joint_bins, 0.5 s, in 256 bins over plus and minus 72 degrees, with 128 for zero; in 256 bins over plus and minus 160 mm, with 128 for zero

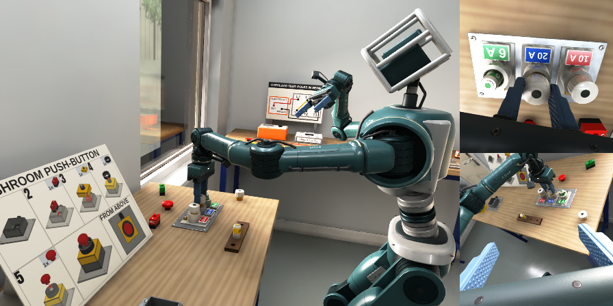R joints 69 45 -23 135 -86 85 45, 350 -88 357, 39 73 -56, 71 -63 -32, 110. L joints 82 28 -81 59 -99 90 -146, 600 228 66, 0 0 -100, -8 100 0, 33. Torso joints 389. Base. Camera 49 1149 506, 43 -87 -25, -89 -45 6

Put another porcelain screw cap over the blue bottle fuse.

128 128 128 128 128 128 128 255 128 128 128 128 128 128 136 112 128 128 128 128
